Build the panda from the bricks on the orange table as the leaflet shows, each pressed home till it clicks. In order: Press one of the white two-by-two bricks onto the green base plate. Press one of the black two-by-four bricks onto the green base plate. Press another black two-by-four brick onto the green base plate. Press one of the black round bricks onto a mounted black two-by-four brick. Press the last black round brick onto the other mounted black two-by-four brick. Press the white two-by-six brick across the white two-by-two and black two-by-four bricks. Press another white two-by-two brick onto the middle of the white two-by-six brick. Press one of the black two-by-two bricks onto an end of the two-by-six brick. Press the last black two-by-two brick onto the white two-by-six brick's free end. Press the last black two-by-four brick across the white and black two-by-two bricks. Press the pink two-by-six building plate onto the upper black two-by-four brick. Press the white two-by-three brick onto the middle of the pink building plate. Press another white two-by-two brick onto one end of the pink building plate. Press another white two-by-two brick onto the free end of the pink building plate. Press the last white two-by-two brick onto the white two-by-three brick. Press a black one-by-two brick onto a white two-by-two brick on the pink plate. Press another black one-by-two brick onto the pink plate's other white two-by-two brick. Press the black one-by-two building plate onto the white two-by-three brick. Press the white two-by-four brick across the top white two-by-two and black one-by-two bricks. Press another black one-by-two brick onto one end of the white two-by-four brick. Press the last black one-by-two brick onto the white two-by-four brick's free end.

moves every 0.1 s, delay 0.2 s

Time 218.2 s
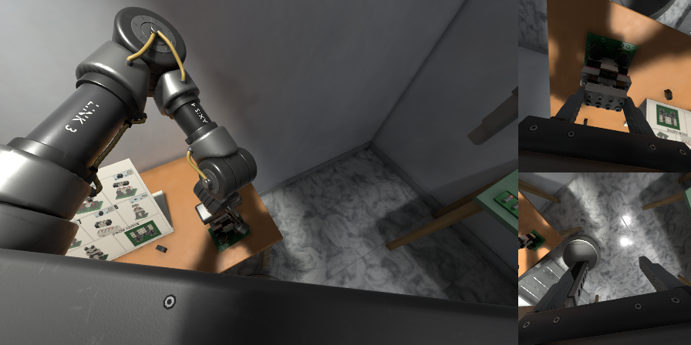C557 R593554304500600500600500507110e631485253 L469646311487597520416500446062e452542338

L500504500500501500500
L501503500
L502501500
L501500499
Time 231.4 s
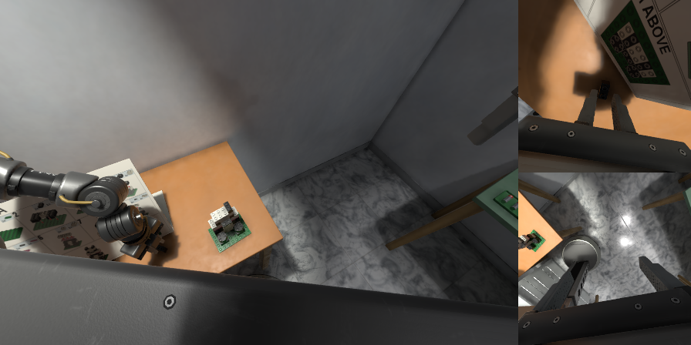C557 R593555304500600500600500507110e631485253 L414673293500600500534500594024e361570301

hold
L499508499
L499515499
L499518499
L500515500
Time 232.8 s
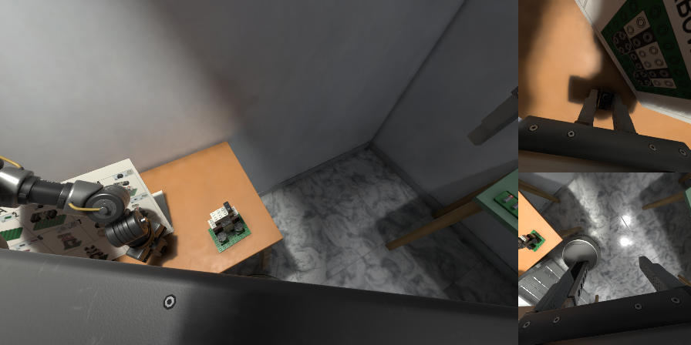C557 R593555304500600500600500507110e631485253 L414680293500600500534500594024e361575299

hold
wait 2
L501496500
L504487501
L512478504500503500500
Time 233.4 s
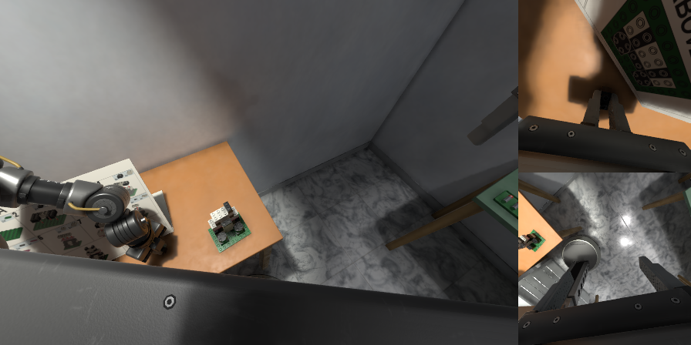C557 R593555304500600500600500507110e631485253 L414680293500600500534500594014e361575299

L524471508500508500500e524489531
L535468511500512501500e537487547
L541465513500515501500
L543463514499517501500
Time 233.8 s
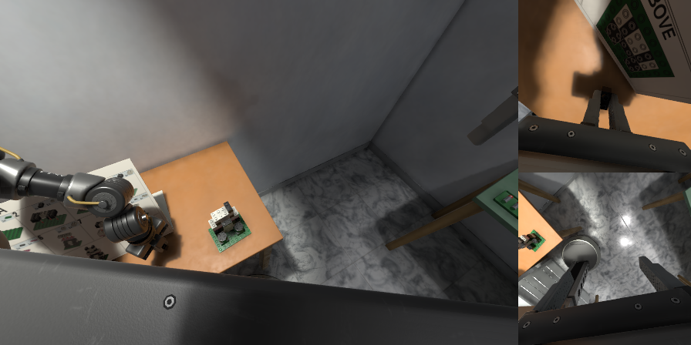C557 R593554304500600500600500507110e631485254 L419673294501600500538499592014e365572305

L544462514500517501500
L543462514500517501500
L543463513500517500500
L543463513500517500500e555462528
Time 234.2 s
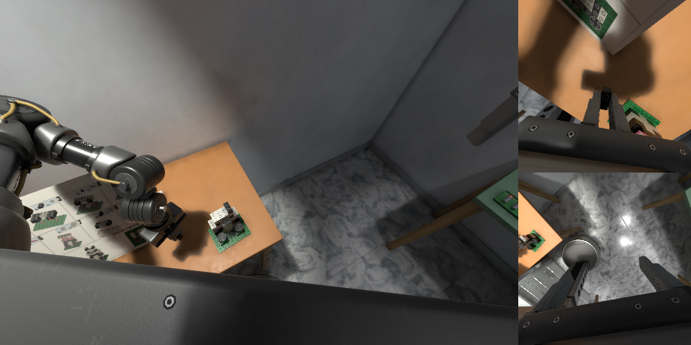C557 R593555304500600500600500507110e631485253 L435659299500600500557500582014e384565324

L542465512500516500500e556453523
L538469512500515500500e549455516
L533474510499513500500e536464508
L527481508499510500500e525478504
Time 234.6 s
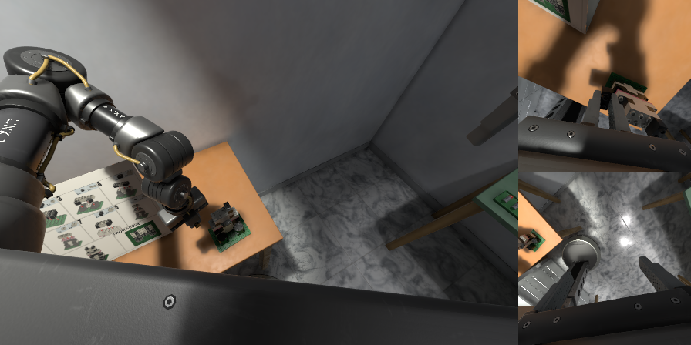C557 R593555304500600500600500507110e631485253 L452644304500600501574500567014e407550336

L518492505500507500500
L511498504500504499500
hold
hold
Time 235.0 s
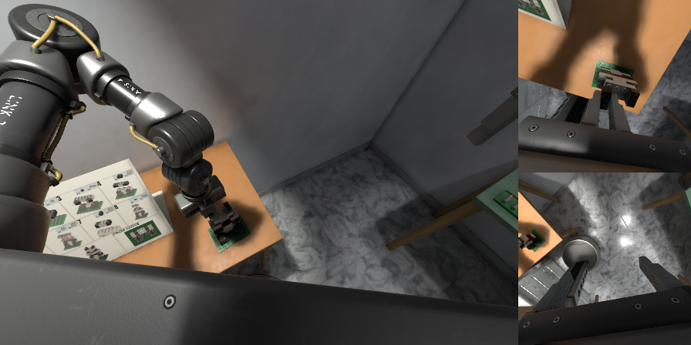C557 R593555304500600500600500507110e631485253 L463636308499600500583501555014e419540338

hold
hold
L500508500
L500515501
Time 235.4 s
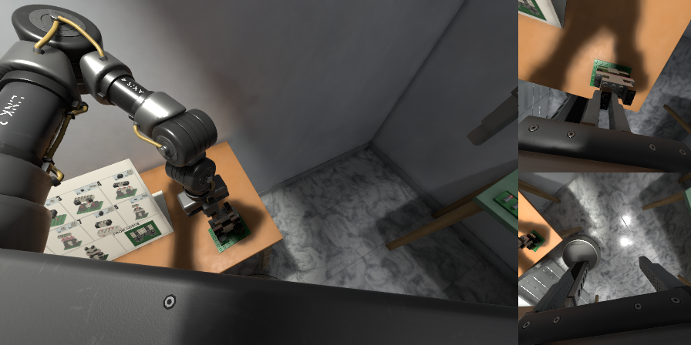C557 R593555304500600500600500507110e631485253 L464636308500600500584500554014e419540338

L499516501
L499512500
L500507499
L500504499
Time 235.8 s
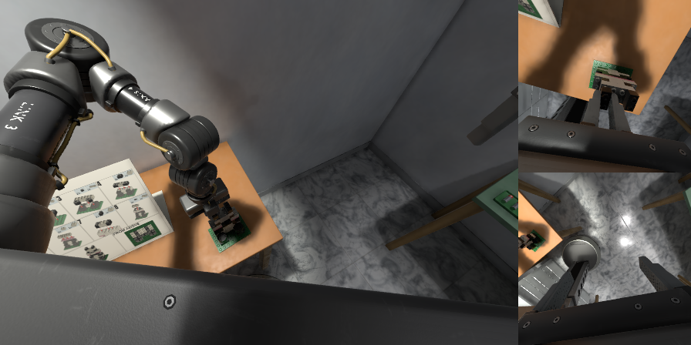C557 R593555304500600500600500507110e631485253 L464641308500600500584500554014e419545338

L500502498
L500501498
L499501499
L499500502
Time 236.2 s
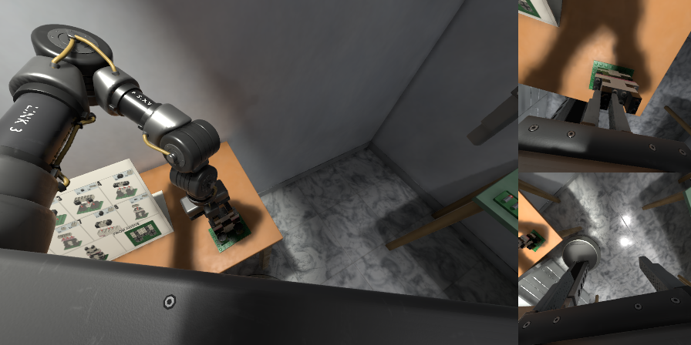C557 R593555304500600500600500507110e631485254 L464643308500600500584500554014e419547339

L500500501
L502501499
L501505498
L500508499
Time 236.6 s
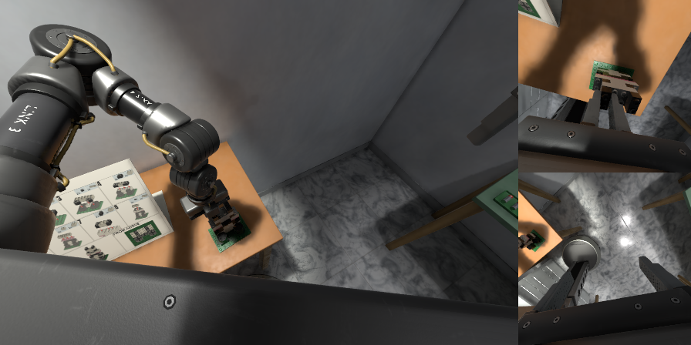C557 R593555304500600500600500507110e631485253 L464643308500600500584500554014e419547339

L499508500
hold
hold
L499506500500500501500
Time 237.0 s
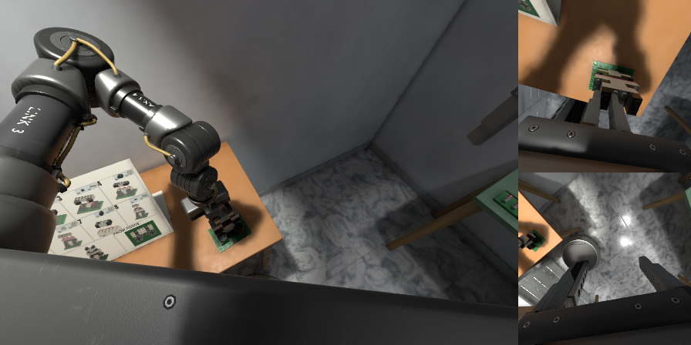C557 R593555304500600500600500507110e631485254 L464644308500600500584500554014e419548339

hold
hold
hold
L499503500
L499500500500500500510
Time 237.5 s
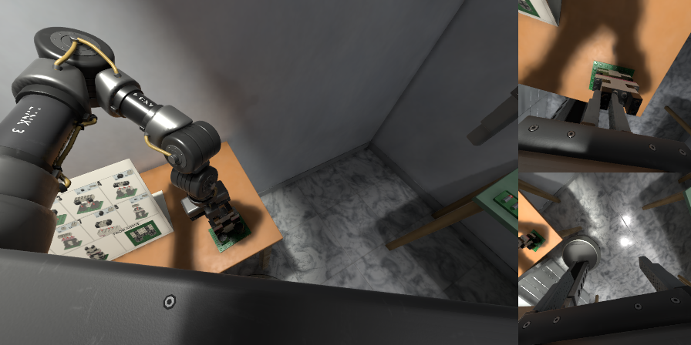C557 R593555304500600500600500507110e631485254 L464644308500600500584500554014e419548339

hold
hold
hold
L500498500
L500492500
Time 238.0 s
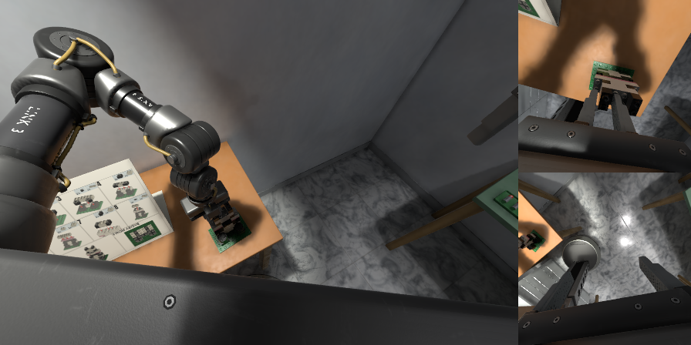C557 R593555304500600500600500507110e631485253 L464643308500600500584500554024e419548338

L500485500500500500540
L500477500500500500540
L500472500500500500540
L500472500500500501540
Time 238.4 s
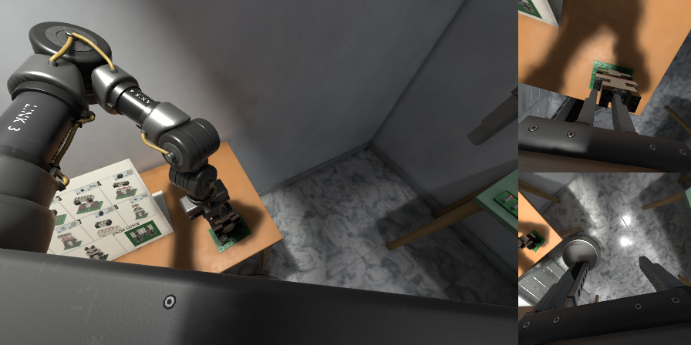C557 R593555304500600500600500507110e631485253 L464641308500600500584500554024e419545339

L500475500500500501540e502472497
L500480500500500500540e499476497
L500484500500500500534
L500491500
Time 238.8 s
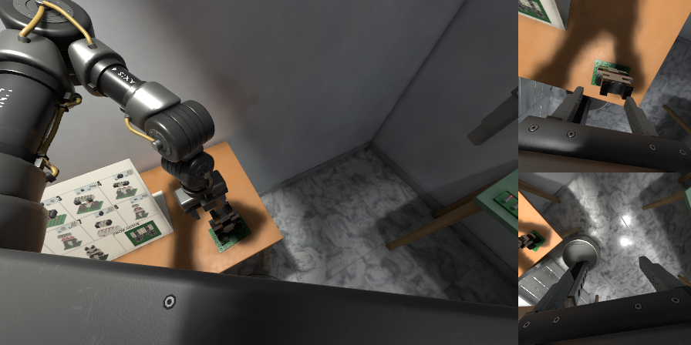C557 R593555304500600500600500507110e631485253 L464630308499600500584500554076e419534338

hold
hold
hold
L499493501
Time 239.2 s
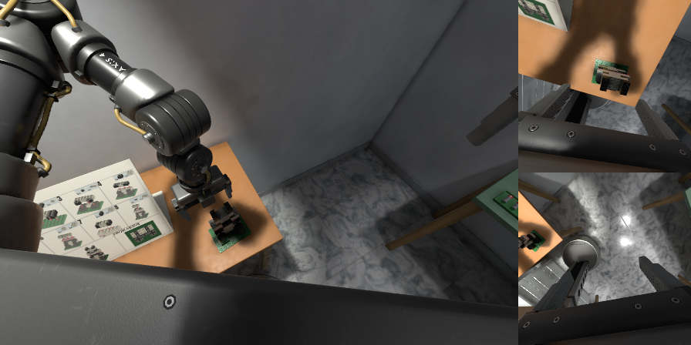C557 R593555304500600500600500507110e631485253 L464626308499600501584500554110e419530337

L496485503
L489481512
L482481520
L477481526
L476482527
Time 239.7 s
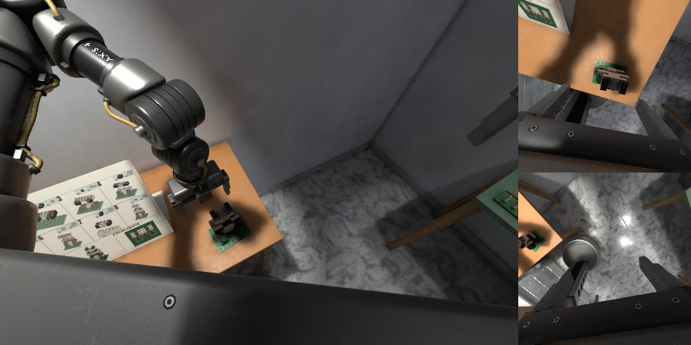C557 R593555304500600500600500507110e631485253 L462622310499600500584500554110e415525335

L478484525
L482486522
L487489516500500500500
L490492512
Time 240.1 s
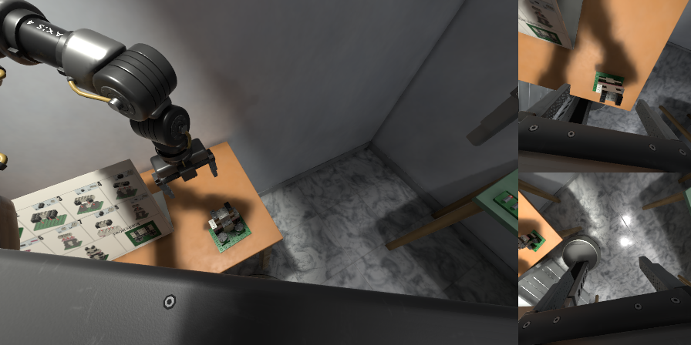C557 R593555304500600500600500507110e631485253 L454615320500600500584500554110e400521329

L494496507
L497499503
hold
hold
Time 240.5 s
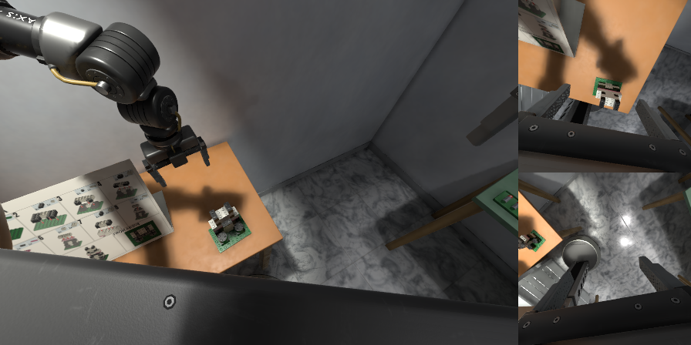C557 R593555304500600500600500507110e631485254 L449611325500600500584500554110e393519326

hold
hold
hold
hold
